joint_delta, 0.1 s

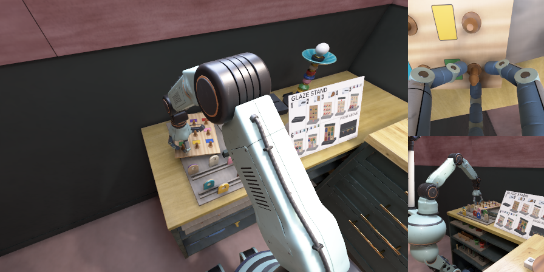R joints -8 39 87 -2 46 -124, 544 78 56, 0 0 -100, -68 73 0, 28, tips 0 -22 146, 19 11 146, -19 11 146. Torso joints 270. Base. Camera 45 180 697, 61 -25 -75, -38 -92 0

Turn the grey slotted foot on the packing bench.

R500493500500507500501t500500500i500500500m500500500 B500500500
